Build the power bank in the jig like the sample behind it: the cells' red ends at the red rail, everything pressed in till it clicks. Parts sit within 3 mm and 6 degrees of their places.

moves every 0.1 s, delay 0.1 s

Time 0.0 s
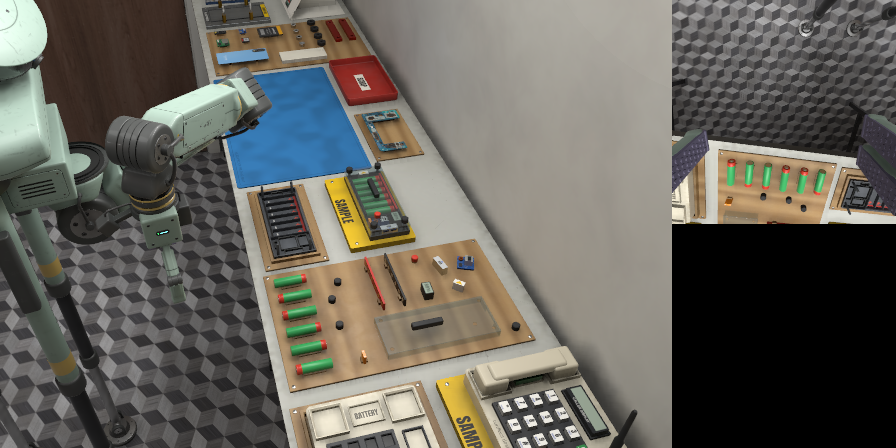C542 R439690436500600500464500593120e461661518

hold
B500499500
B500496500
B501492500
B501488500
B501484500
B501480500
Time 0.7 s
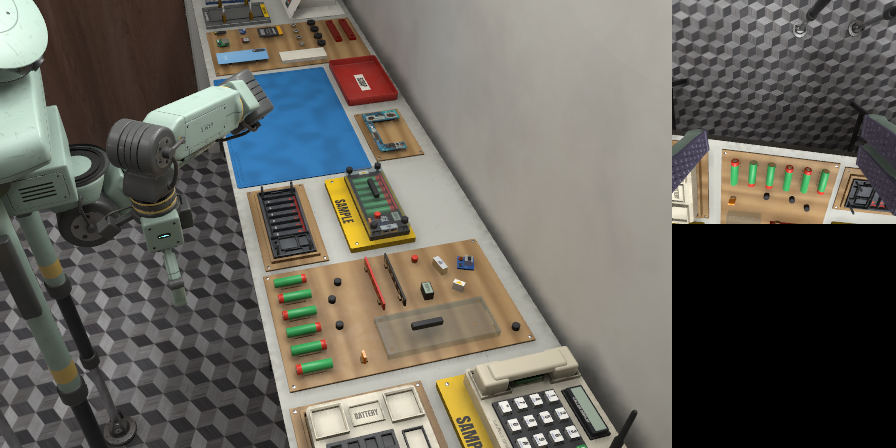C542 R440690434500600500464500593120e462661515

B501477499
B502473499
B502470500
B503466500
B502464500
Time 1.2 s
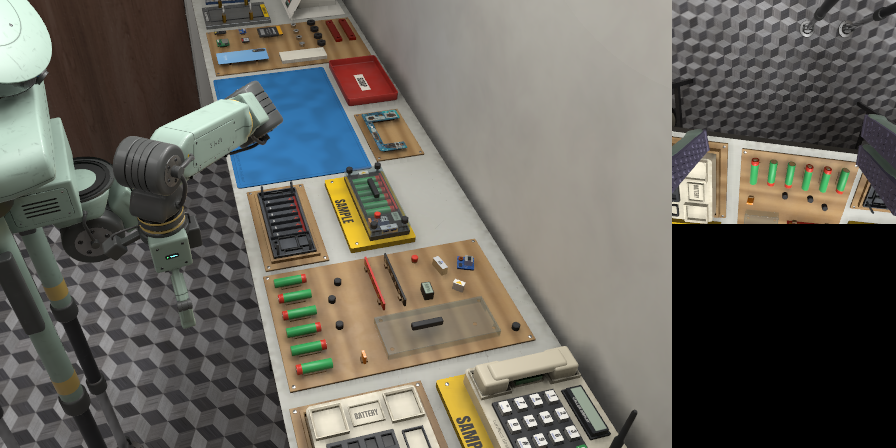C542 R445689423500600500464500593120e468661504

B503461499
B503459499
B503458499
B503456500
B503454500
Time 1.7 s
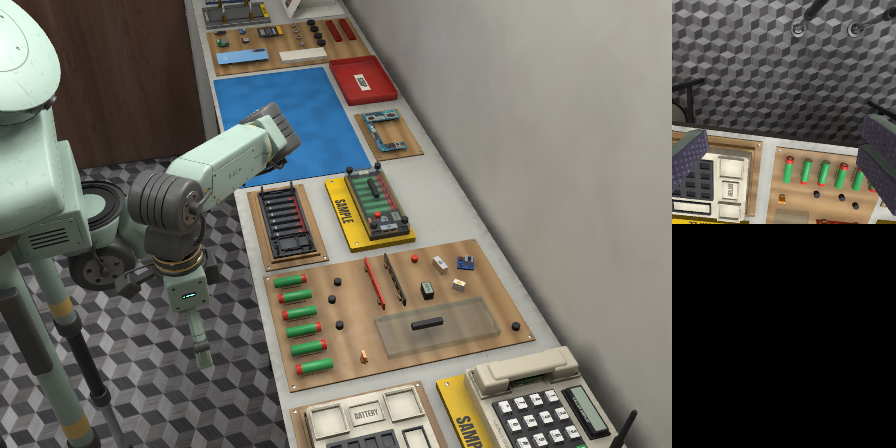C542 R454690404500600500464500593120e476661486

B503453500
B503453499
B503453499
B503453499
B503454500
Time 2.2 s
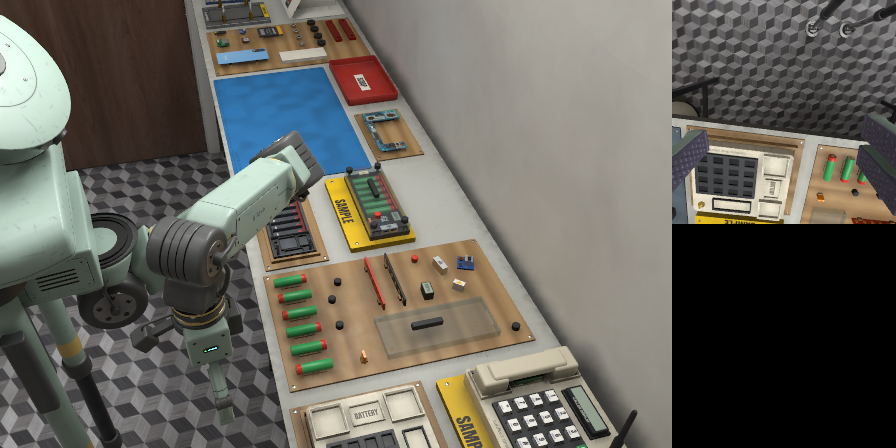C542 R464690382500600500464500593120e486660464

B503455500
B503455500
B503457499
B503459499
B503460499
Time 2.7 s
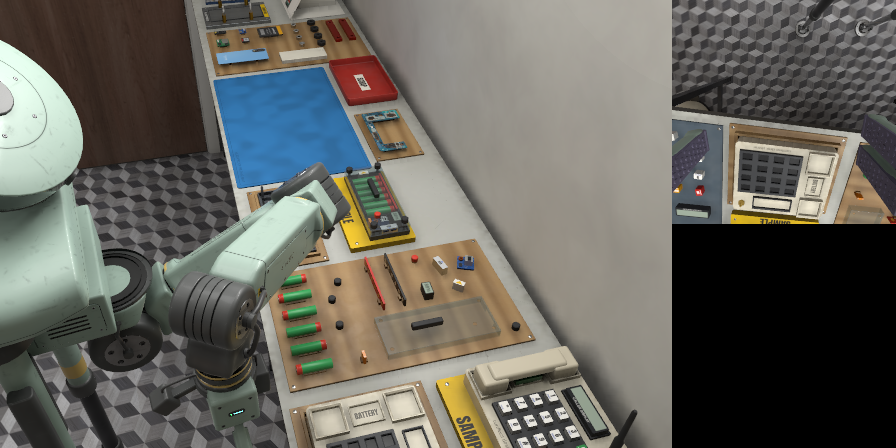C542 R473690361500600500464500593120e496660442

B502463500
B502465500
B502468500
B502472500
B502476499
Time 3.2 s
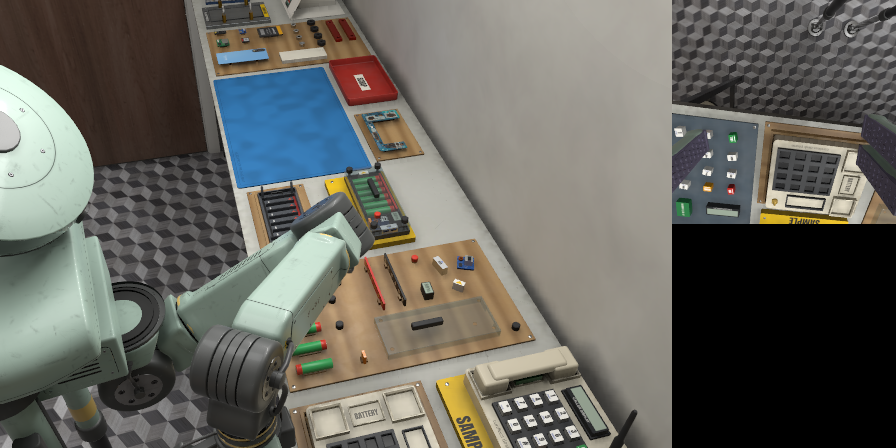C542 R481690344500600500464500593120e504660425

B501479499
B501483500
B501487500
B501491500
B500495500
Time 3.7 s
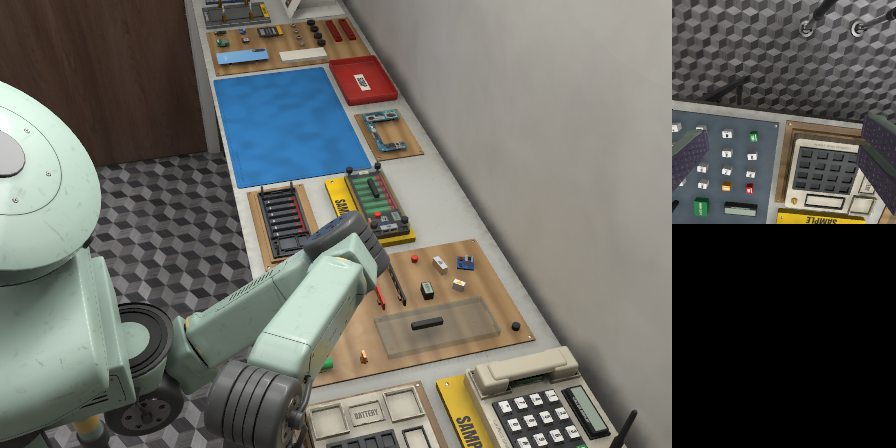C542 R485690334500600500464500593120e508660416

hold
hold
hold
hold
R504501508500492500460
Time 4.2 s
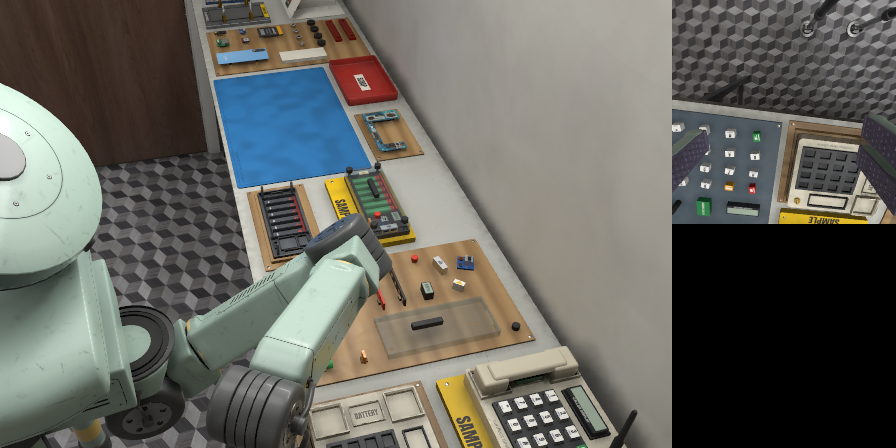C542 R486690333500600500464500593120e509660415

R508502517500483500460
R512504526500472500460
R514505531500465500460
R518506538500460500460
R521506543500459500460
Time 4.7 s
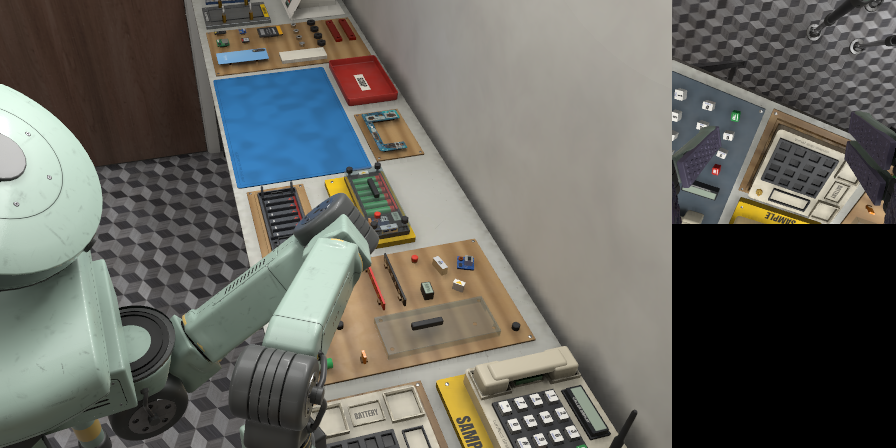C542 R490691342500600500435500576101e503659427

R522507547500459500460
R522507547501461500460
R523507548501460500460
R523507548500460500461
R524508550500459500500
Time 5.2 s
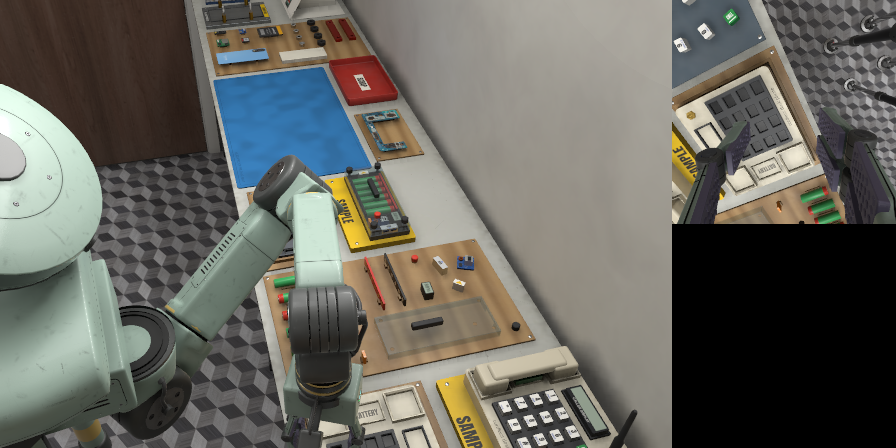C542 R501694366500600500401500514055e486661451

R523508549501460500500
R523507548501460500500
R523507548501460500500
R523507548501461500500
R524507549501459499500
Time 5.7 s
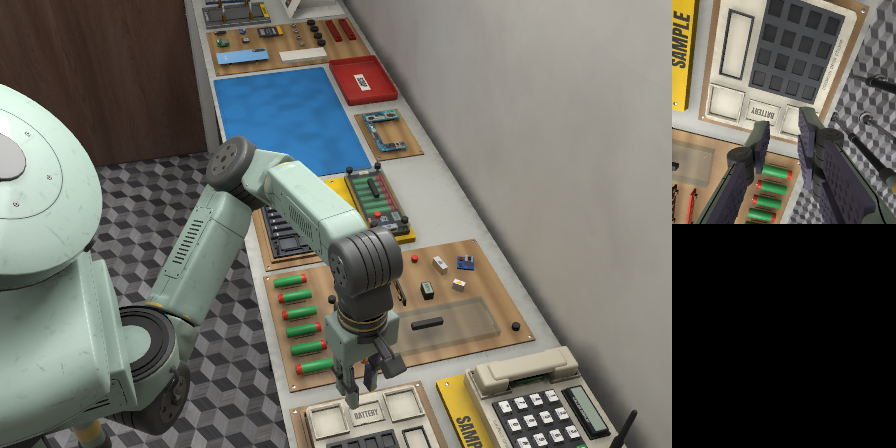C542 R513698391499600499417499445025e467661464

R523507549500459499500e481508511
R523507549500459499500e486510510
R523508548500460500500
R524508549501460500500
R523507548501461500500e492499502
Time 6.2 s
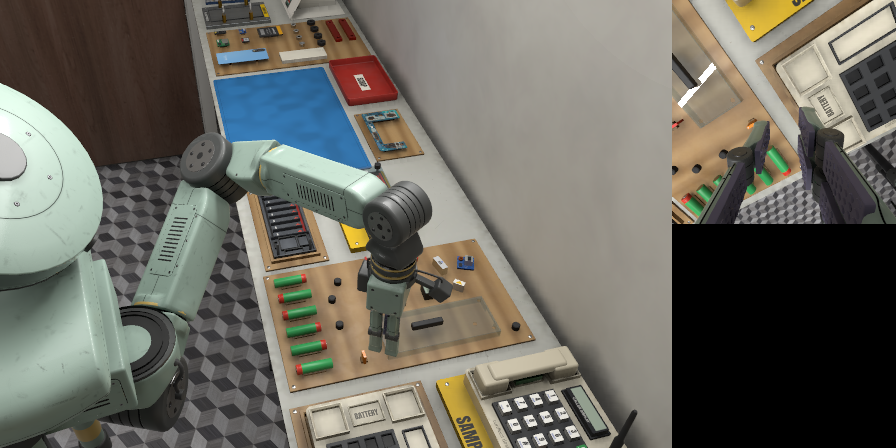C542 R525702416500600499475499403025e456663469

R524507548501460500500e500509505
R524507547501460500500e502508504
R524508547501460499500
R524507548501460499500
R524507549501459500500
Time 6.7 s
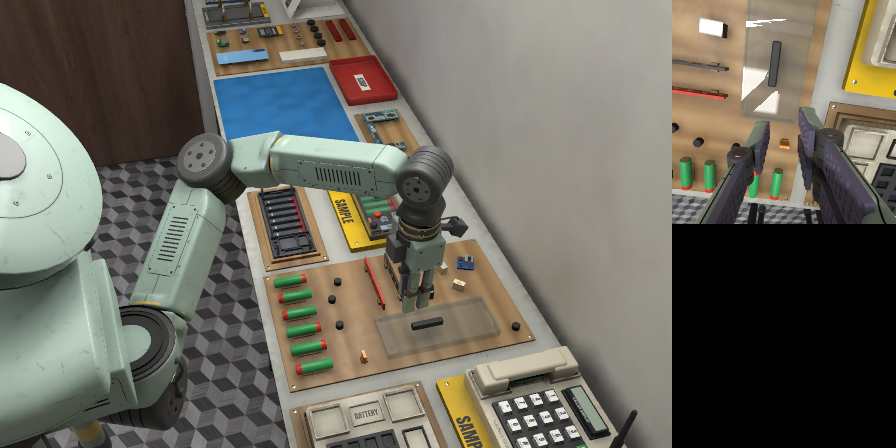C542 R537706441500600499544500410025e454665471

R524507547501460500500
R524508548501460499500
R524508548501460499500
R524509547501460499500
R523514543501459500500
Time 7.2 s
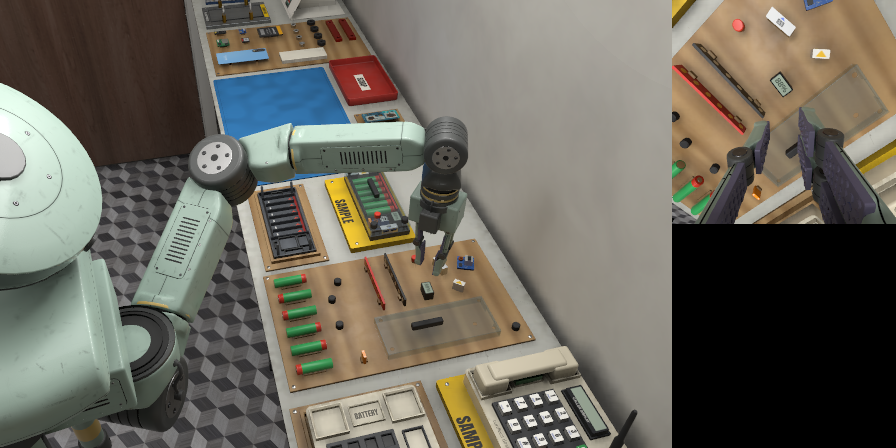C542 R549710466500600499592500461025e460664469

R520519536501460500500
R515523525501461499500
R510524516501464499500
R506522508500473499500
R503518503500484500500
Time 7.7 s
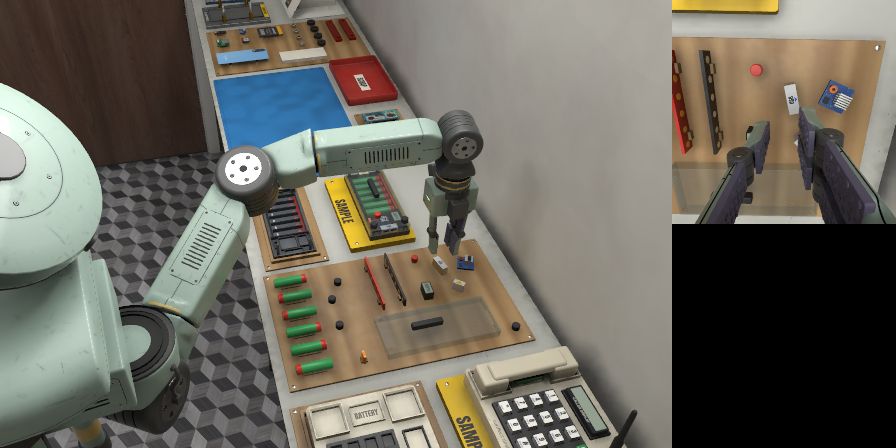C542 R557720483500600500595500531025e469669467

R502511500500493500500
hold
R500500499
hold
R500501500
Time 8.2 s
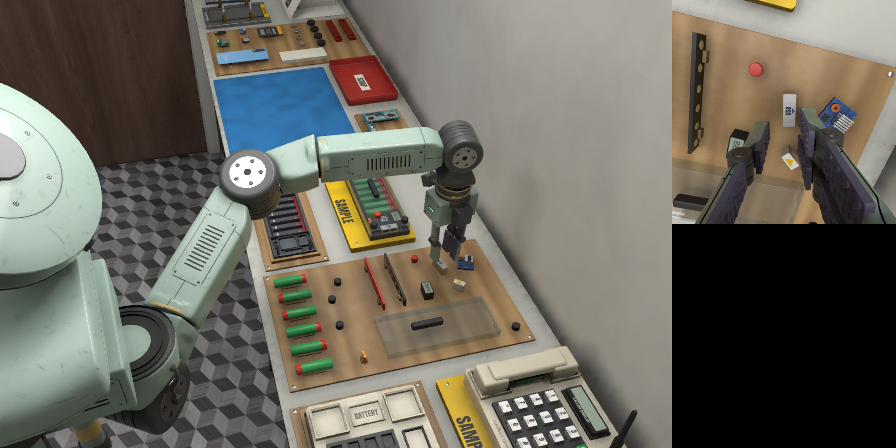C542 R558724484500600500590500544025e470671468

R501509505
R501517509501501499500
R501521508
R500517503
R500512500
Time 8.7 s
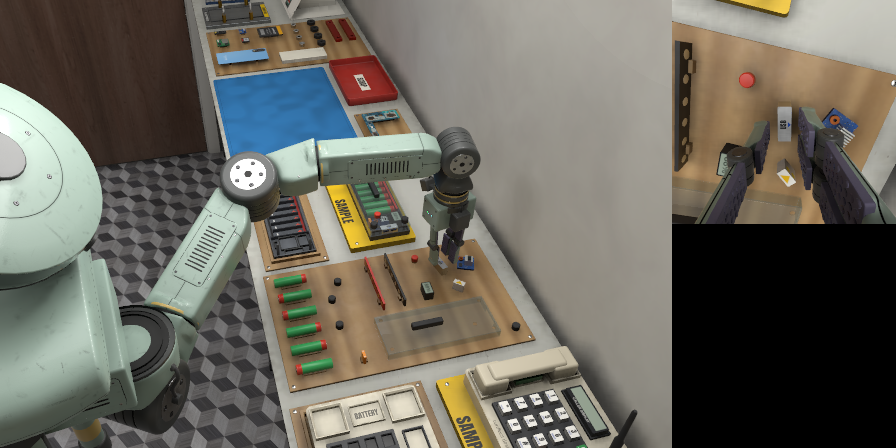C542 R558730486500600501590499543025e469673469

R500506500500500500475
hold
hold
hold
hold
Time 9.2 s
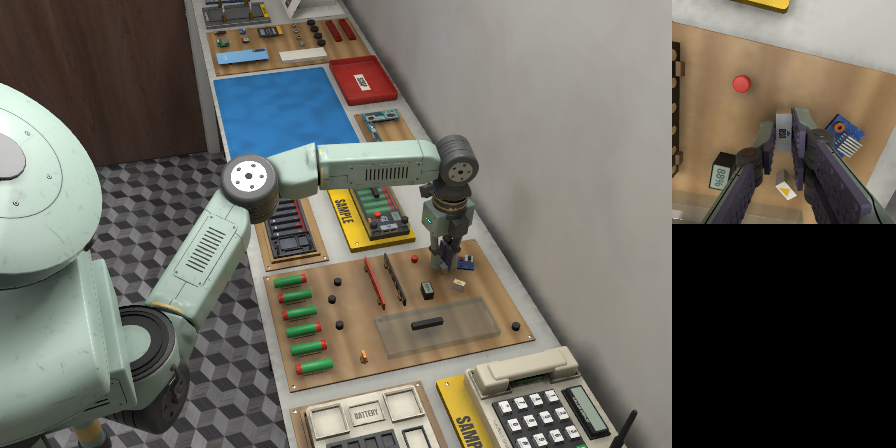C542 R558733486501600500590499543013e469675470

hold
hold
hold
R500499500
R500490500
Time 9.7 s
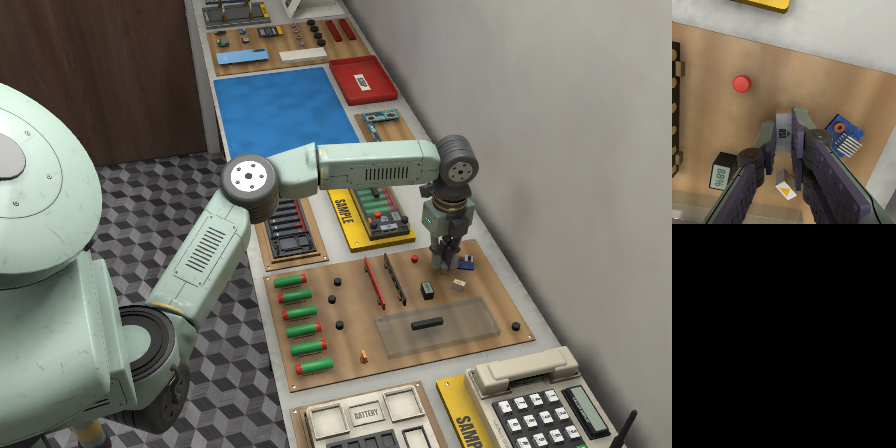C542 R558733486501600500590499543012e469675470

R498480500500501500500
R491469501500508500500
R481466502500517500500
R463473506500527501500
R448483508500535501500
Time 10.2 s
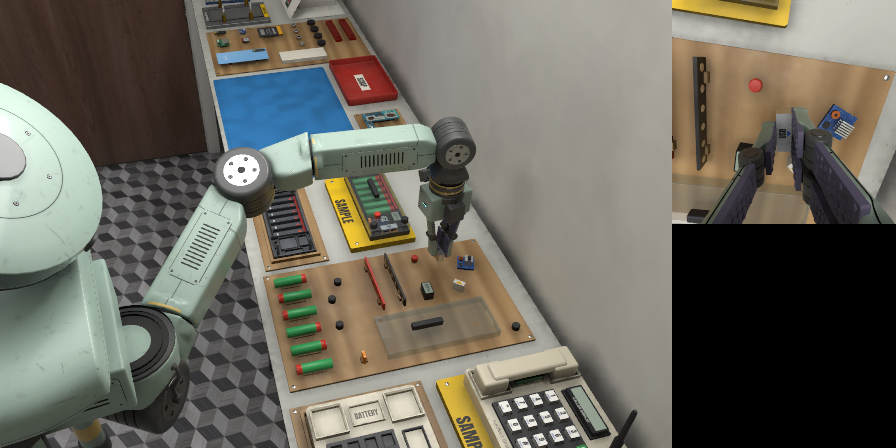C542 R555722487501600501594499533012e466670469

R438492511499539501500
R434497511499541501500e436504513
R433501511499541501500
R433501510499541501500
R433501510499541501500
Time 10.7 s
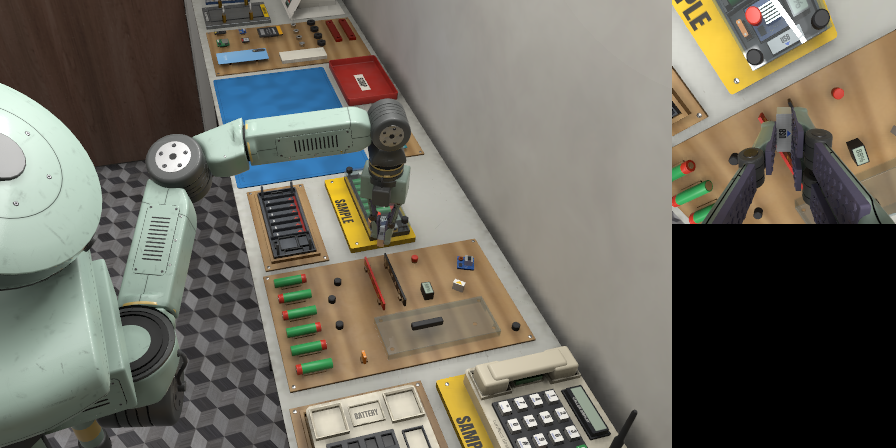C542 R525718492501600501595500468012e436668475

R435501510500541501500
R436505511500541501500
R441509510500540501500
R455518507499536501500
R469524505499530501500
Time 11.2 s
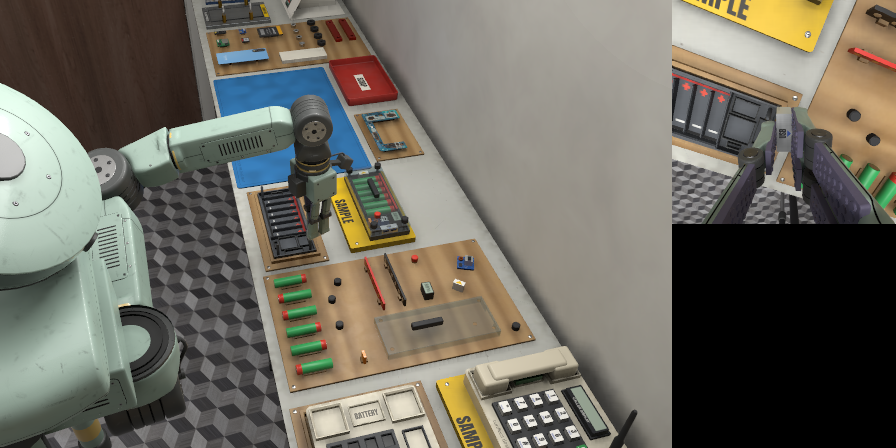C542 R492719497501600501550500413012e406675473

R484525503499518501500
R494521501500507500500
R500512500
hold
R500501500500500500500
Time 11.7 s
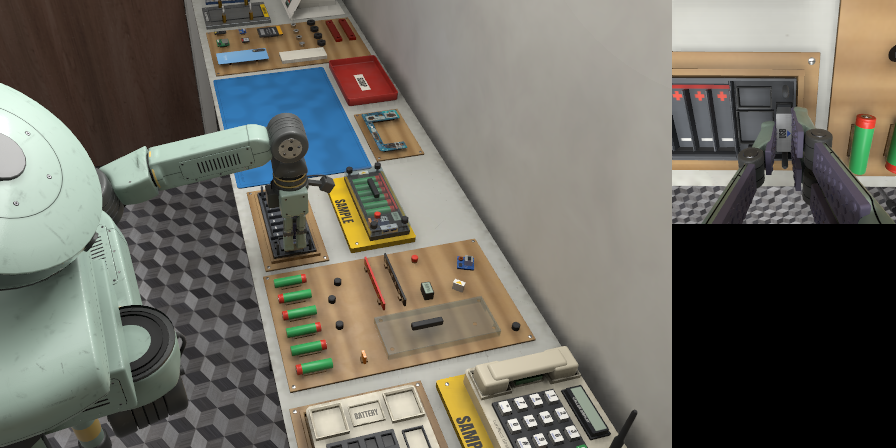C542 R484730498500600500523500403012e398683473

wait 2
R500502500
R500504500500501500500
R500506500
R500506500
R500507500
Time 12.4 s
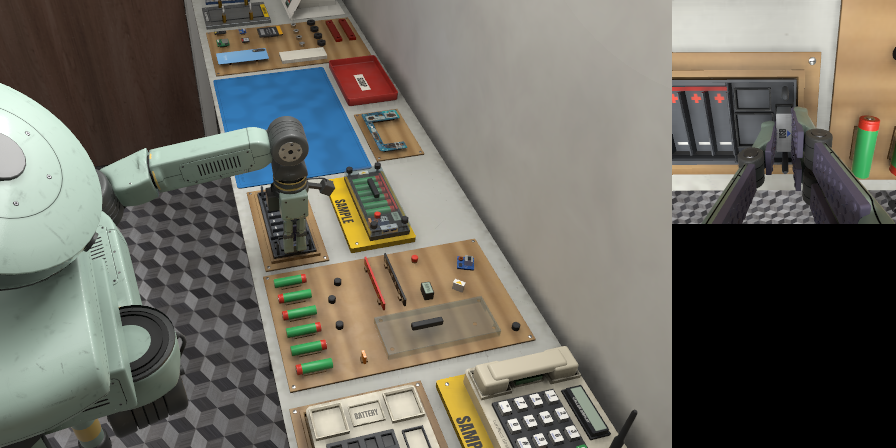C542 R484731498500600500522500403012e398684473

R500507500
R500508500
R500511500
hold
hold
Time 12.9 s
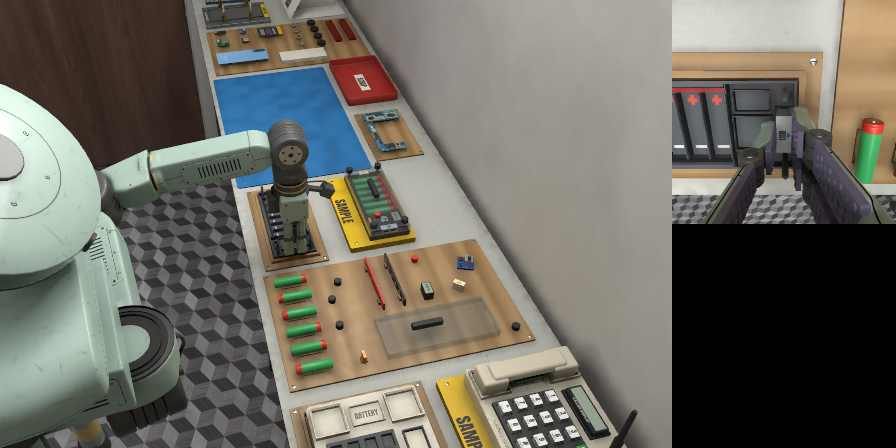C542 R484733498500600501523501403012e398685473

R500514500
R500517500
R500518500
R499517500499500500500
hold
hold
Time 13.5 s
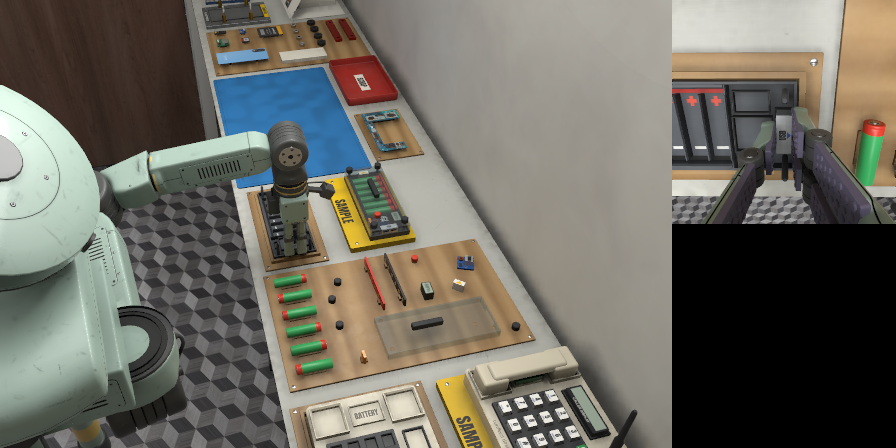C542 R484733498501600501523501403012e398685473

R499510500
R500505500
R499502500
R499501500499500500510
R499500500499500500506
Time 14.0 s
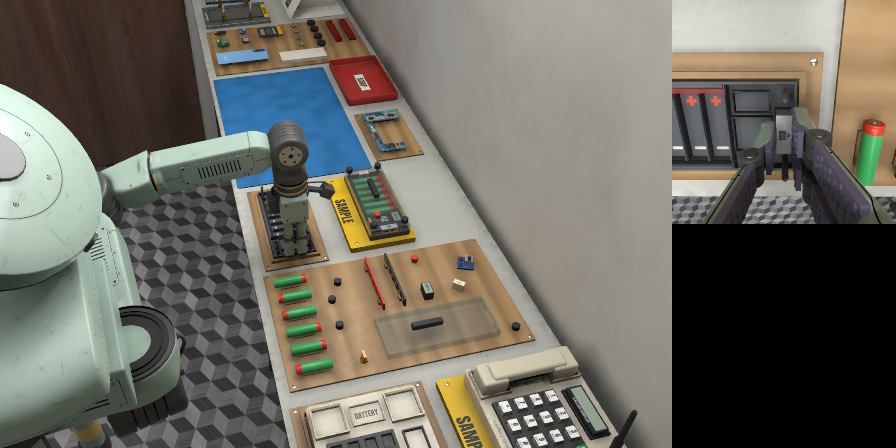C542 R484733498500600501523500403012e398685473

hold
hold
R500498500
R501488500
R503477499501502500500
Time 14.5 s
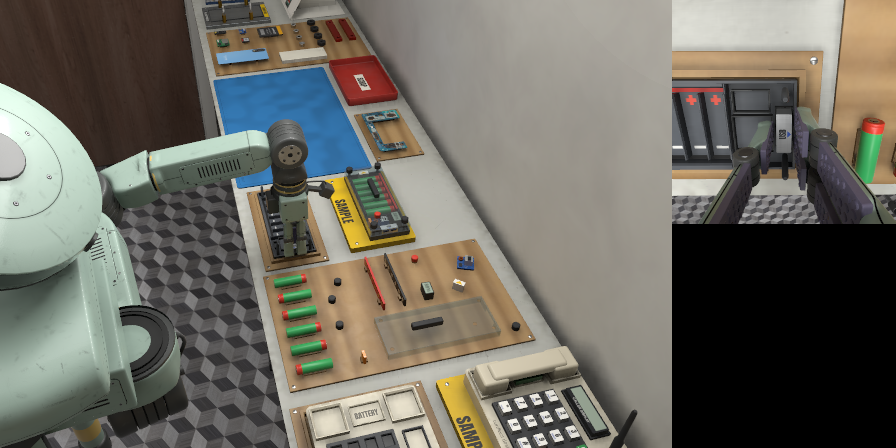C542 R484732498500600500523500403018e398685473

R514469494501510500500
R527468488500519500512
R543477481500529501500
R555488477500536501500
R562497474500540500500
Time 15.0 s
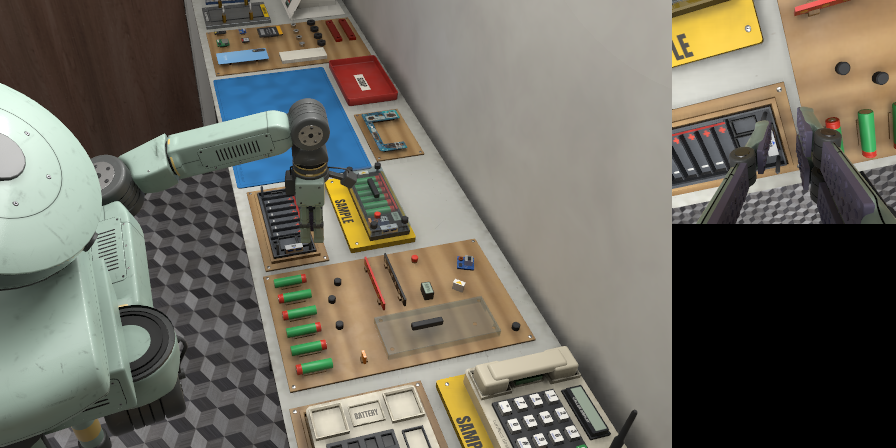C542 R497719492500600500491500400026e408679475

R562500474500540500500
R564501472500541500500e559495503
R562501473500540500500e558490497
R561501474500540499500
R558503475500540499500
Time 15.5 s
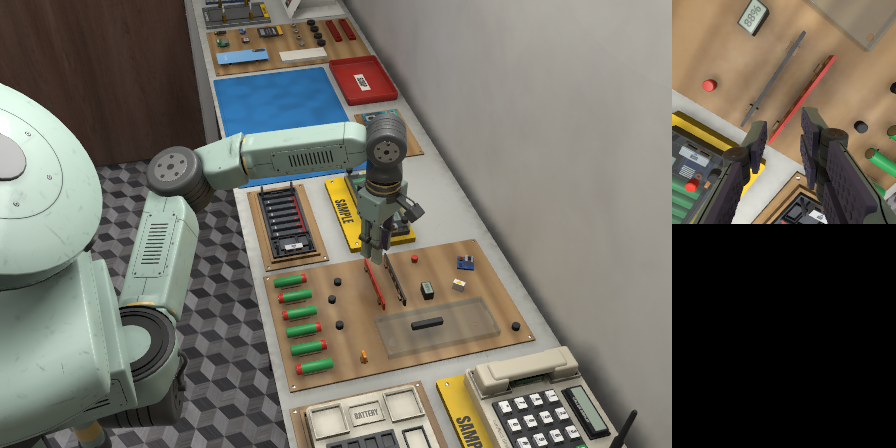C542 R529718479499600500428499431030e438677478

R549510479500538499500
R540516483500535499500
R524520491500524499500
R512520496500513499500
R503513499500505499500
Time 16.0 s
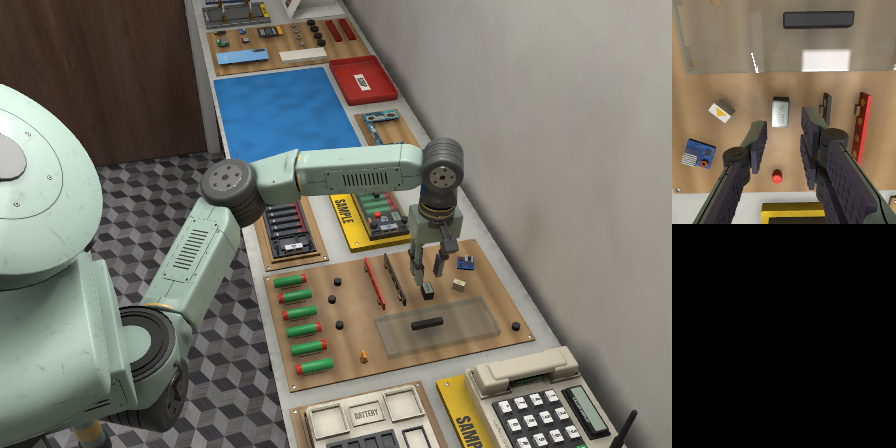C542 R549725470499600500402499480030e461681475

hold
hold
hold
hold
R500505500
R500511500
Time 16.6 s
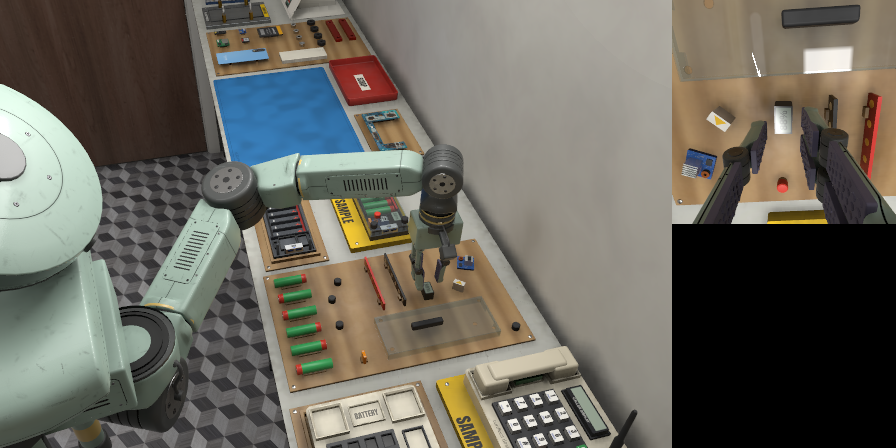C542 R549727470500600500402500483030e461683475

R500514500
R500513500
R500509500
R500505501500500500478
R500502501
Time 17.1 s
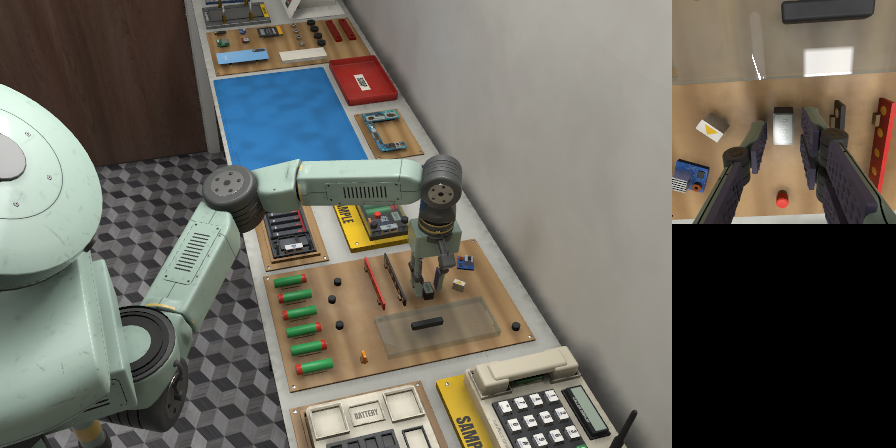C542 R549733470500600500402500483030e460686476

hold
hold
hold
hold
hold
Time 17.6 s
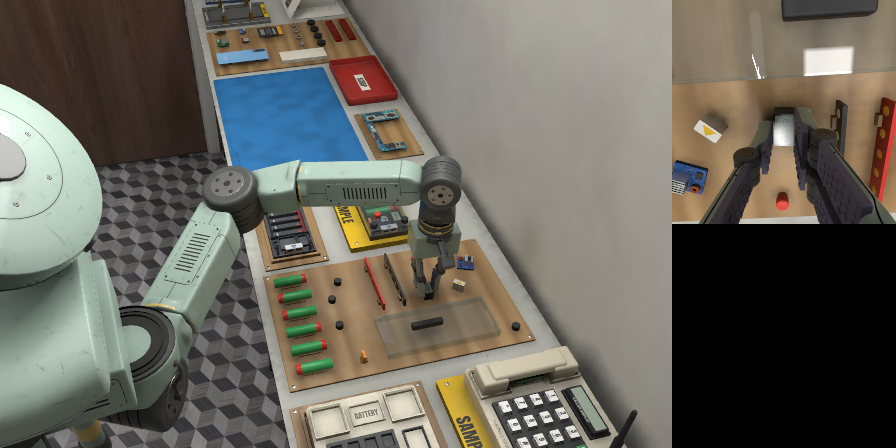C542 R549733470500600500402500483017e460686476

hold
R500499500
R500491500
R499481500
R494470503
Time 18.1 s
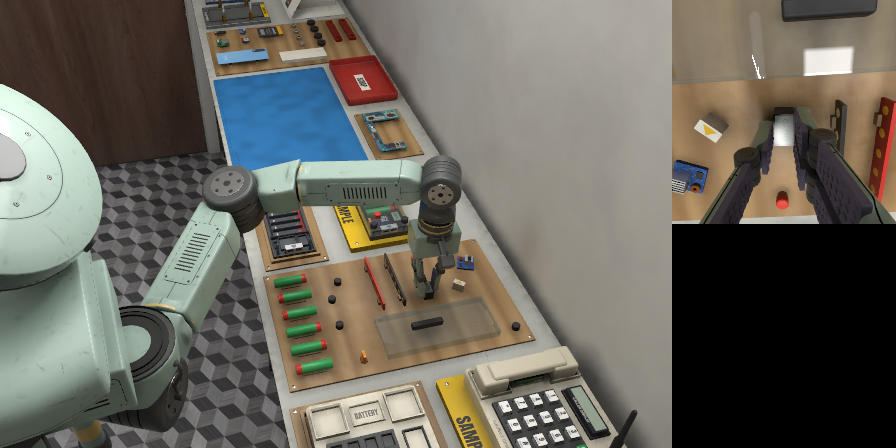C542 R549732470500600500402500483017e460686476

R485467508
R470472518500499500500
R457481526
R448490532500499500500
R445497534500499501500e448495505
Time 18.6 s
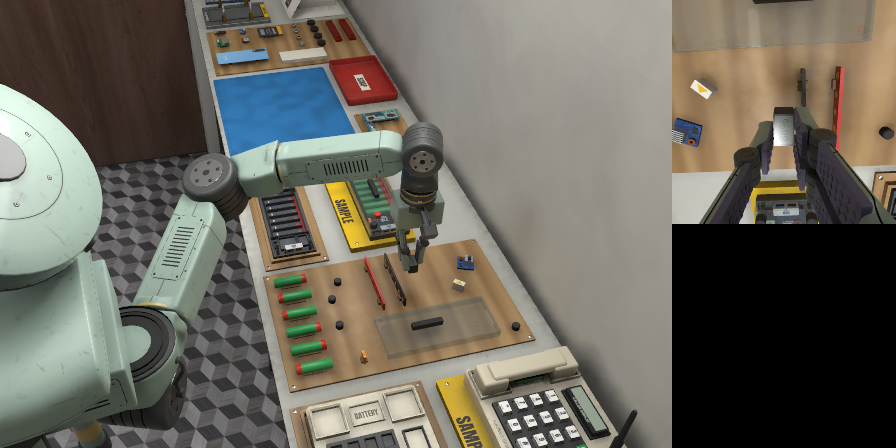C542 R539719476501600500402501482017e451679477

R444500534500498501500e446490500
R445500533500498501500e450494498
R445500534500498500500e451500497
R446501533499498500500
R447505532
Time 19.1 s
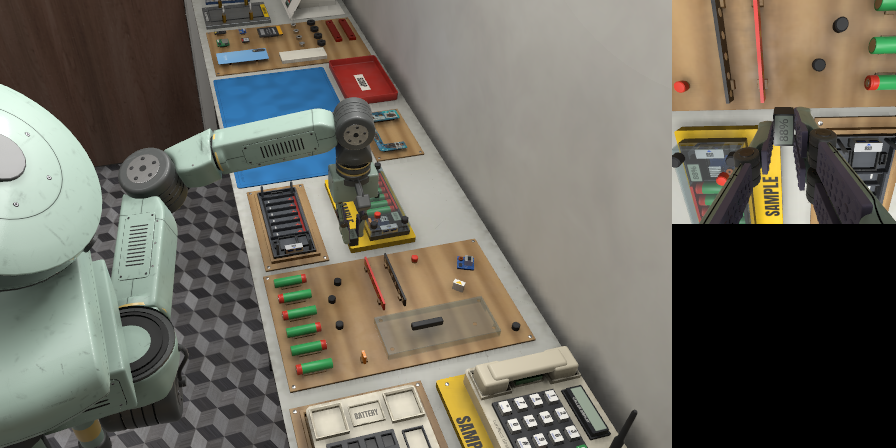C542 R511718494501600501402501479017e424677478

R452510529500499501500
R463518522
R475524515
R489524507
R496520503500499500500
